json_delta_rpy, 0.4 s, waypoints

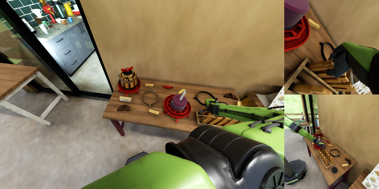R 258 -671 139, -17 -39 -90, 84 -54 7, 28, tips 15 25 125, 24 68 125, 6 68 125, -10 40 66. Base. Head -23 53. Camera 119 -29 819, 56 -24 -80, -39 -92 0

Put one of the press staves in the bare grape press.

{"arm": {"position": {"x": 0.0, "y": -0.4, "z": -0.6}, "rotation": {"roll": 0.1, "pitch": 0.3, "yaw": -0.4}, "grip": 0.20, "thumb": {"thumb_x": 0.0, "thumb_y": 6.0, "thumb_z": 0.0}, "index": {"index_x": 0.0, "index_y": -3.0, "index_z": 1.0}, "middle": {"middle_x": 0.0, "middle_y": -4.0, "middle_z": 1.0}, "ring": {"ring_x": -0.4, "ring_y": 0.3, "ring_z": 0.4}}, "base": {"forward": -0.7, "left": 0.0, "turn_left": 0.0}, "head": {"pan": 0.9, "tilt": 0.2}}
